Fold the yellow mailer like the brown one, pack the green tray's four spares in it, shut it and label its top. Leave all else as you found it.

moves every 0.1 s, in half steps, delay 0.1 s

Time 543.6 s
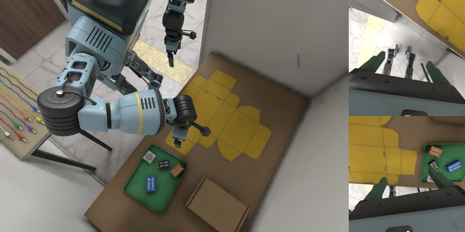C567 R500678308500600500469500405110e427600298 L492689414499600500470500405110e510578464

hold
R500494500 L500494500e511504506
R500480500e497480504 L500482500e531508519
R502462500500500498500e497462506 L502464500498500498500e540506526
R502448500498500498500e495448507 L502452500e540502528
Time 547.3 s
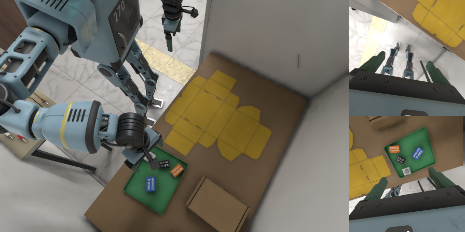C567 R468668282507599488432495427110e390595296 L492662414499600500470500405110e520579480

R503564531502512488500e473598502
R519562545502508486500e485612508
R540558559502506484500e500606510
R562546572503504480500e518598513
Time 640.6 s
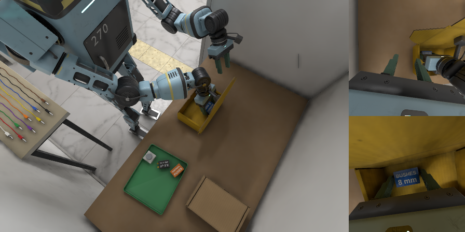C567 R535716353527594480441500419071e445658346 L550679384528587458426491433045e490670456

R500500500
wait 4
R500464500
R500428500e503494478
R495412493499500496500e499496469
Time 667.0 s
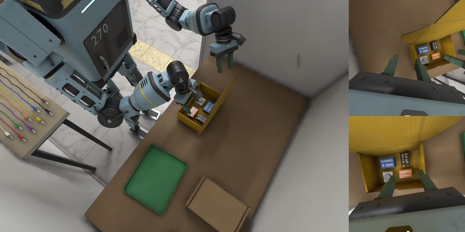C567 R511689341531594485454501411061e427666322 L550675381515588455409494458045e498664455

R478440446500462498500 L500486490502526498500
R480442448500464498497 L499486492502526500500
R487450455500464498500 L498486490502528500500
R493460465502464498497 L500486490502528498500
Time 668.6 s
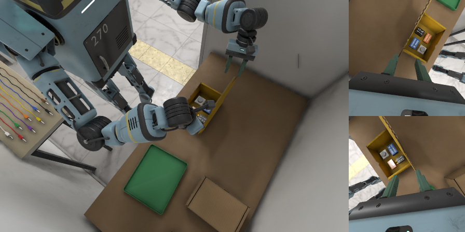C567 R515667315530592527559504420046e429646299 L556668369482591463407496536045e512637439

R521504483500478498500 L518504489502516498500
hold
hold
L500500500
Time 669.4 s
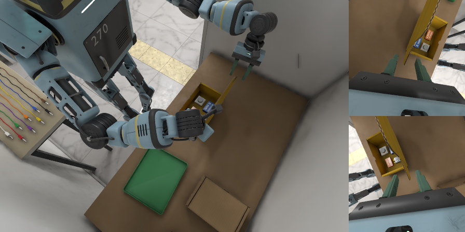C567 R519667312527591530569504428046e432643300 L560668367480592466410497544045e513631435

L500498502
hold
L500498502
hold
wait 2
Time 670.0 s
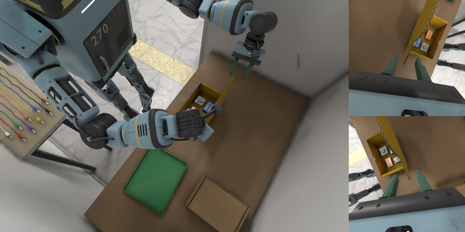C567 R519667312527591530569504428046e432643300 L559668367480592466410497544045e513631435

R502524502500498500488 L497522495500504500489
R505546507498494500476 L493544493498508500477
R504558511498492500500 L491558493498510500500
R505550509500492498500 L493548493498510500500
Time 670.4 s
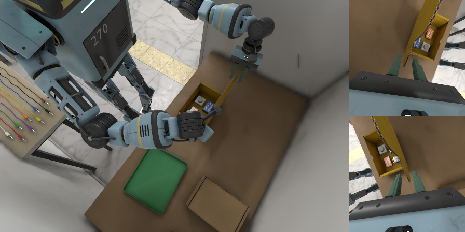C567 R519675313526592531572503431022e431646301 L558676366478591466413497548022e512634434

R503532507500496498500 L495530495
hold
hold
R500500500500500500478 L500500502500500500478
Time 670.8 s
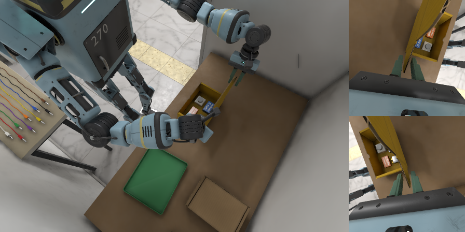C567 R520679314526591531573502432022e431647302 L558679366477591466414497551022e511634433

hold
hold
hold
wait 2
R495498503498516500500 L495500503500484498500
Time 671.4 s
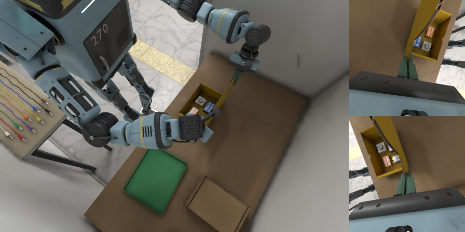C567 R520679314526591531573503432002e431647302 L558680366477591466414497551002e511634433

R491498507498532500500 L489500504500468498500
R488500510498538498500 L485502508500462498500
R490500511498538498500 L485500508500462498500
R492500511498536500500 L487502506500462500500
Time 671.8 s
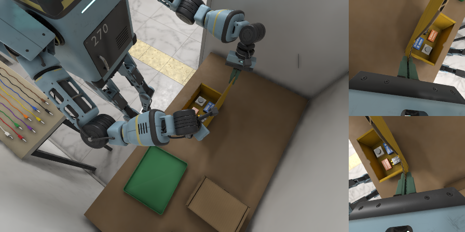C567 R518679316533591524557501418002e426652302 L555679367486591461405499531002e508646441

R494500511498536500500 L489502504500462500500
R494500511498538498500 L488500502500462500500
R494500513498538498500 L486500502500462498500
R494500513500538500500 L486500502500462500500
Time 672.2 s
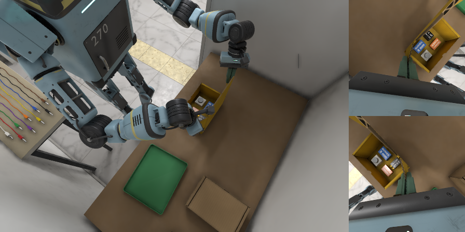C567 R517679318539591513532500405002e423656304 L552679368499591459400500504002e504654445

R494500513500536500500 L488502502500462500500
R496502512498536498500 L488502500500464500500
R498502512498538498500 L488502498500464500500
R500500512500538498500 L488502498500462500500
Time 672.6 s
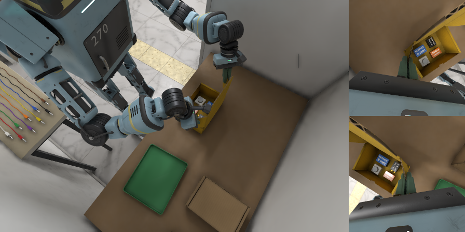C567 R516679321542591502506499400002e423660308 L550680368511591459403501476002e500659446

R500500512500536498500 L488502498500462500500
R500500512498538498500 L486502496500462500500
R500500512498538498500 L486502496500462500500
R500500512498536498500 L486502496498462500500
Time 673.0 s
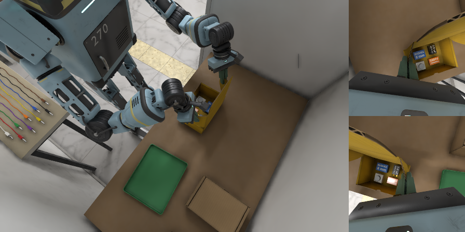C567 R516679324541590490478499403002e425662313 L547680367522590463413501450002e496663444

R500502514499536496500 L488502496496464499500
R500502514499536494500 L488504496496464497500
R502504514497536491500 L486504496494464497500
R502504514497536491500 L486504496494464497500
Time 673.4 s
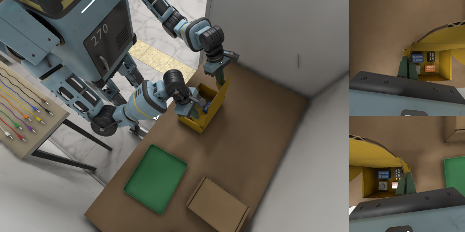C567 R516680327540589478452500412002e427665319 L544680366534589468430501429002e491666442

R500504514497534491500 L486506496492464497500
R496508514492524485500 L486510500489474490500
R490514513485514478500e471524504 L483516505485484481500
R484520514480506473500e456528495 L482520511479492477500
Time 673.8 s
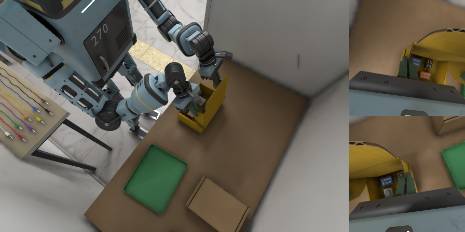C567 R515681330543583465435502424002e425669324 L541681366547583470448499415002e483672444

R482522513478504472500 L482524513480496475500
R484524512478502472500 L484526514480498475500
R486526510478500472500 L486528512480500475500
R486528510478500472500 L486532512480500473500
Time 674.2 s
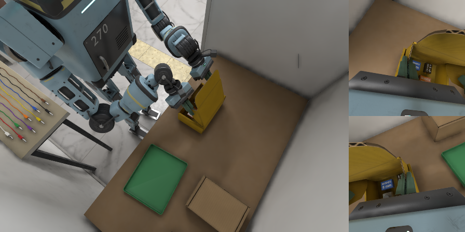C567 R512685332559565452433505425002e414675323 L538685368564565459449496414002e473681457

R487530508480500475500 L488532510480500473500
R489530508480500475500 L488534510480500475500
R489528506481500477500 L491532509483500477500
R493520505488500486500e486504500 L493522505490500486500
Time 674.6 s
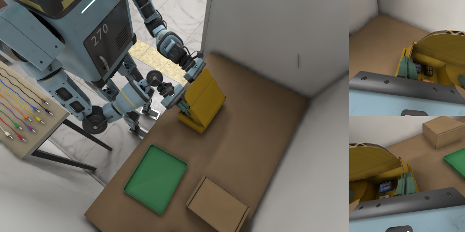C567 R509691335571541443435507424002e405678324 L535691370576541450448493415002e461685467

hold
L500506500
hold
L500508500502500502516
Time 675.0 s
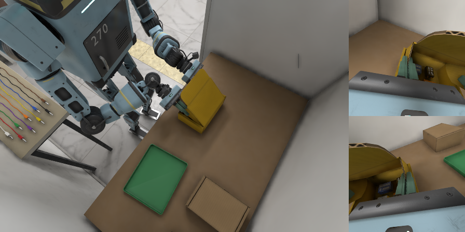C567 R508692335573536442436507424002e405678323 L534692371578536449447492415002e460685467

L500506500
L498498502502502502500
L478484513
L459474528
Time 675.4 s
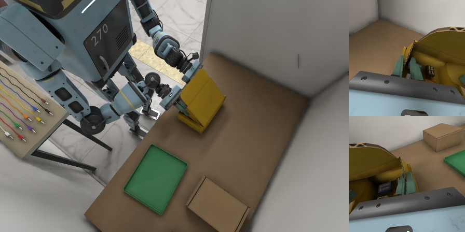C567 R508692335573536442436507424002e405678323 L533692371577537448447493416018e459686469

L461464541504502503500
L477454547510504503500
L504442555516510504503e553482551
L522430556519512509510e582470545
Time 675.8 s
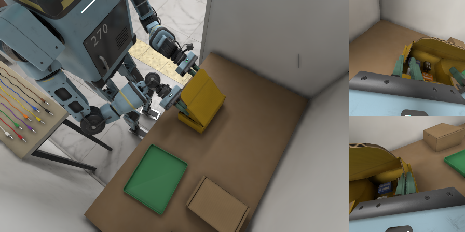C567 R508692335573536442436508424002e405678323 L526683380575541448445495417018e461684478

L530416531514512516500e594468504
L523408497509510524518e590470457
L505420468506508525500e574474426
L485432451503508523525e553476415
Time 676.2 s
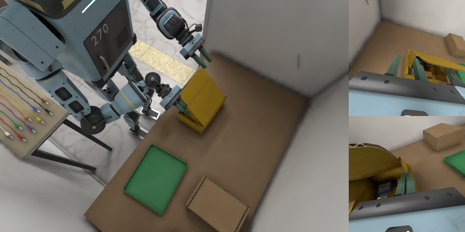C567 R508692335573536442436507424002e405678323 L531666385564555447439495421046e479678472

L473456441501508522500e534482412
L464468432499506520518e519486414
L459488425499506518500
L453502422502506514512
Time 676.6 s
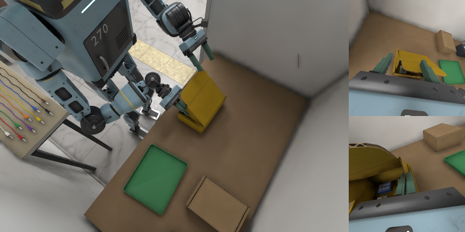C567 R508692335573536442436507424002e405678324 L525657371552564444436485424078e484674454

L451512424502504514500
L454510428502504514500
L472506455
L490502484
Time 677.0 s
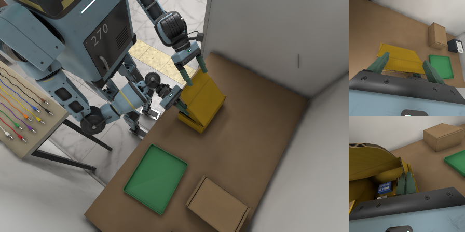C567 R508692335573536442436507424002e405678324 L515659356543570443436480426090e481673441

hold
hold
L495512505502502502500
L490524513
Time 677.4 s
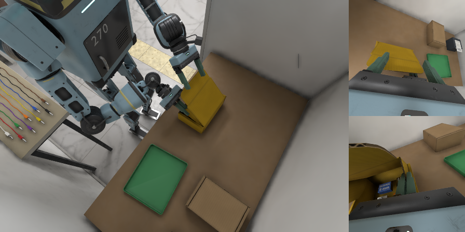C567 R508692335573536442436507424002e405678324 L515659355543570443436480426090e481673442

L487528516501500504500
R500504498502502502516 L488524514501500504500
R500502500 L491514509
R499498504502502502500
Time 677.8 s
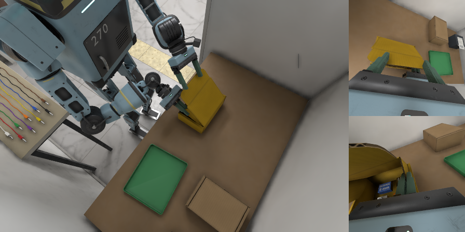C567 R508692335572537442435507424015e405678324 L512664358541572444436479426090e478676445

R481484519 L500502500
R461474532 L500502500
R452474525499494504500
R455480503499488508500
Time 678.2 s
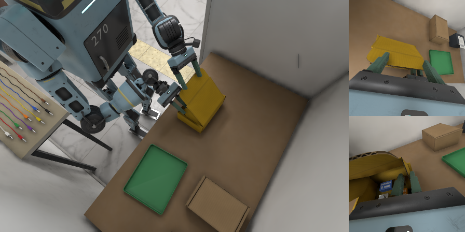C567 R503689340572538442435507424018e401680325 L512665358541572444436479427090e478676446

R460488472498478512503e454478432
R467496450498470516507e447462407
R483500455495466517500e459456413
R500502476495466517505e478458432
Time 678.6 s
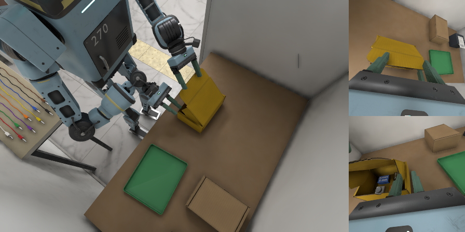C567 R495686333578544455449500414025e392673309 L512665358541572444436479427090e478676446

R510502487497466518500e493456442
R512504488497466518505e496454445
R510506487497466518500
R510506487497466518506
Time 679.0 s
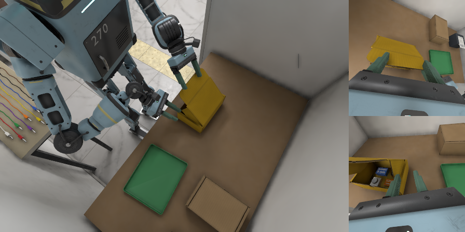C567 R497687330581553474474492404035e391664297 L512665358541572444436479427090e478676446

R510504487497466518500
R510504487497466518506
R508504489497466518500
R509504491497466518508
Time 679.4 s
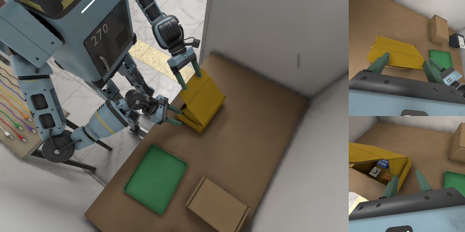C567 R499688328577563492500488401047e392653288 L512665358541572444436479427090e478676446

R511506496497466518500
R512508498497466518508
R512508500497464518500
R512508500497464518508
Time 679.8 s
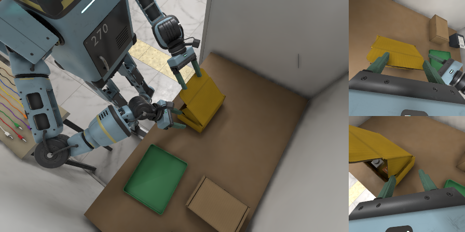C567 R501689327568572509526487404063e397644283 L512665358541572444436479426090e478676446

R512508498495466517500
R512508500495466517508
R510508500497466518500
R512508500497466518503
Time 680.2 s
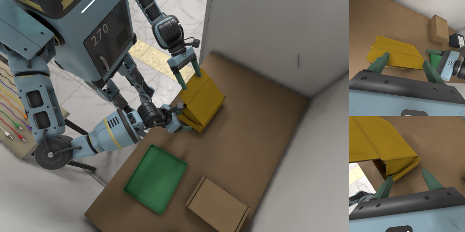C567 R504691326554581523551489415079e405638282 L512665358541572444436479426090e478676446

R515512506497466518500
R518518515497466518500
R520520517495466517500
R520520517495468517500
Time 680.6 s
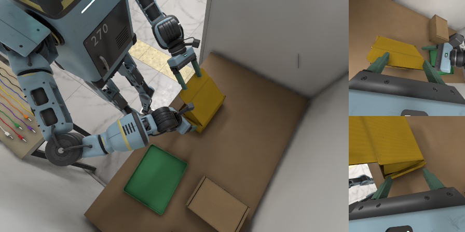C567 R507694328536587533572496431082e416637286 L512665358541572444436479426090e478676446

R513512510498480512500
R504504503499492504503
hold
hold
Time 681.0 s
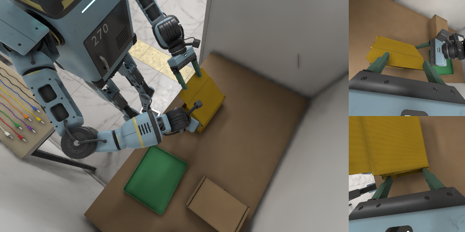C567 R509696330526590535580500441085e422637289 L512665358541572444436479427090e478676446

hold
hold
R497506506500502500500
R495510509
R495516507e500502500
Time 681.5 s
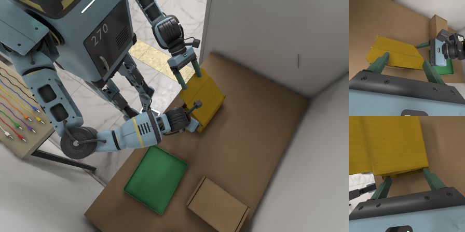C567 R509697330526590535580500440085e421637289 L512665358541572444436479427090e478676446

R500520502e502502500
R500522500
R500520500 L498506502504500501500
R498520500498502500500 L481530515516500502500
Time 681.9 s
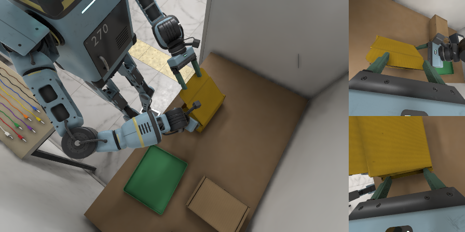C567 R509700331527590536580500440085e421638289 L512665358541572444436479426090e478676445

R498520500 L467556531527498506500
L465566531533496509500
L472566524535494511500
L477568517534496515500
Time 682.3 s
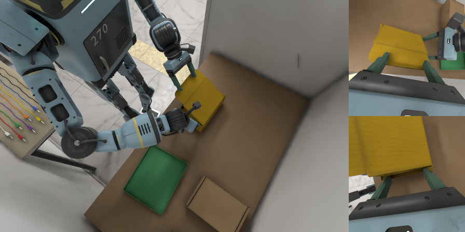C567 R509700331527589536579501439085e421638289 L505676364538583460437491423090e476677445

L481574515533496519500
L486580512529498525500
L491582509522500526500
L493576505515500521500
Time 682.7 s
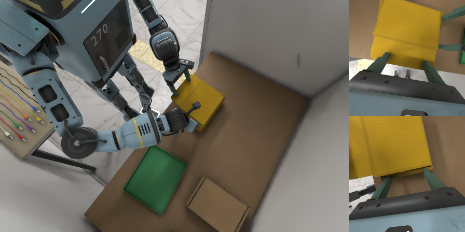C567 R509700331527589536579501439085e421638289 L501692367525595481440500420090e473677443

L495568503508500511500
L497562504503500505500
L497562504502500502500e493508519
L495566505
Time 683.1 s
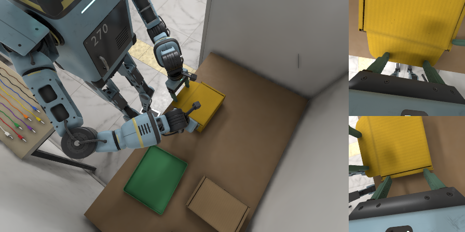C567 R509700331527589536579501439085e421638289 L500706368518597487439500421090e471679445

L500558502
L502536500500500502500
hold
hold
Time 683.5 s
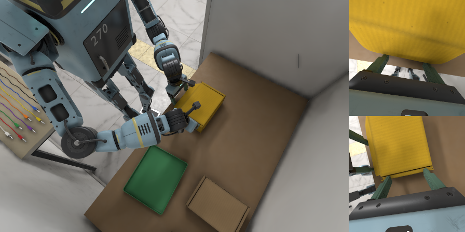C567 R509700331527589536579501439085e421638289 L499716369516598488440500420090e469680447

L505498497
L505494497
L507476497
L509456497
L513442494
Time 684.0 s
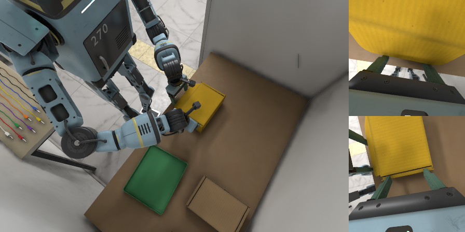C567 R509700331527589536579501439085e421638289 L499713369516598488439500421090e470679446

L520440489
L532442479
L539450472
L548462465
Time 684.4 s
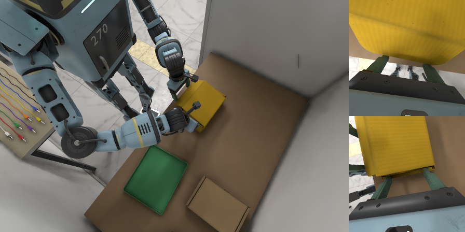C567 R509700331527589536579500439085e421638289 L503702366516598488439500421090e475675440

L550476461
L548488463500500500500
L541494470502500502500
L525498482
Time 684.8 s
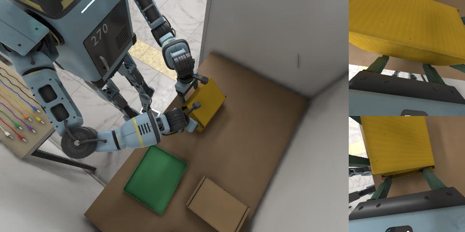C567 R509700331527589536579500439085e421638289 L512698359515598488439500421090e480669432

hold
hold
hold
L504518499500500502500
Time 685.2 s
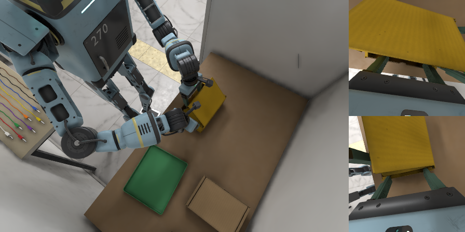C567 R509700331527589536579500439085e421638289 L514697358515598488439500421090e481669431

L506534499502500502500
L499536504
L493526507
L495518505502502502500
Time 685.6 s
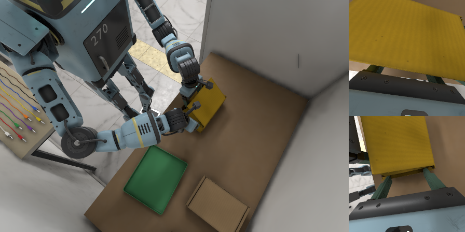C567 R509700331527589536579500439085e421638289 L514703358514598489439500421090e479670433

hold
hold
R498494498498500500493
R497470493500502498471
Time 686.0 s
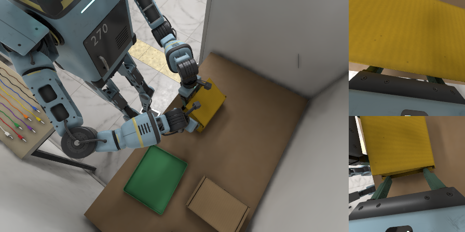C567 R509700331527589536579501439084e421638289 L513704359514598489438500421090e479670433

R504448488505502491500 L502502498500500500500
R506442485512500488471 L500502500
R513438492518500487500
R526438500519500485490
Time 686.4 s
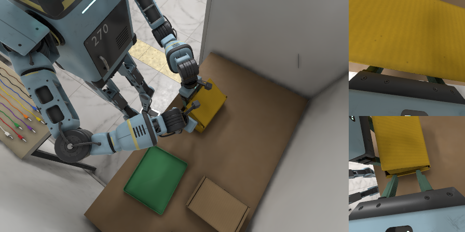C567 R509689329533585541578500438035e417635285 L514704358514598489438500421090e479670433

R545460511514500488500
R560488519
R559508525
R543518523502500500500
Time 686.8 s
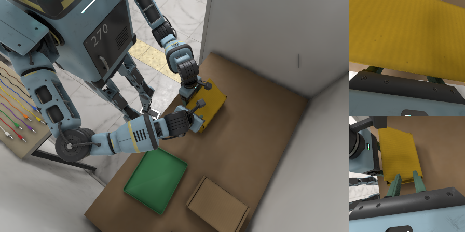C567 R520682331538579548578500438032e424636290 L514704358514598489438500421090e479670433

R515528519e518508515
R492532515500500500500
R482532513
R484534512 L498500500
